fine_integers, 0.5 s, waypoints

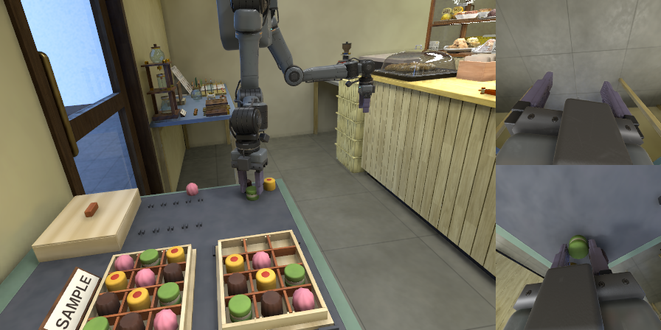R 50 -556 961, 0 0 -100, -97 26 1, 40. L 542 286 990, 0 0 -100, 0 -100 0, 94. Base. Camera 179 -1330 1369, -16 91 -39, 99 14 -8
4992,-55632,96134,19107,-24919,-85,3990,54156,28557,99009,31415,-2,1,9400,0,0,0

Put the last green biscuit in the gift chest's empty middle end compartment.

4987,-55657,96141,19104,-24916,-80,3483,54157,28563,99013,31416,-1,1,9400,-5,-22,-2
